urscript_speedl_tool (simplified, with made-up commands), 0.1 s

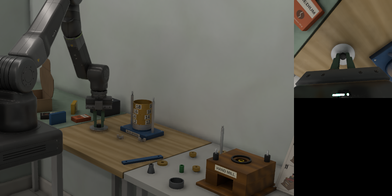R -191 636 1966, 0 100 0, 100 0 8, 19. Base. Camera 658, 1 25 97, 100 -3 0

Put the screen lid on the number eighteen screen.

speedl(in_tool([0.002, -0.003, -0.146, 0.00, 0.00, 0.00]), a=5)
rq_move(255)
set_base([0.000, 0.000, 0.00])
